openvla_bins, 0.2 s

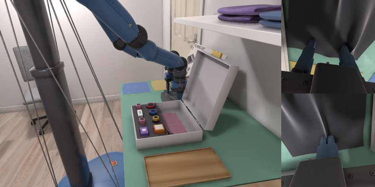R 224 44 1052, 7 90 42, 100 -9 3, 2. L 208 -18 1178, 6 90 42, -99 11 -9, 50. Base. Camera 517, -6 -90 -43

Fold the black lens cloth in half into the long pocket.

128 128 128 128 128 128 1 128 128 129 128 128 128 137 128 128 128
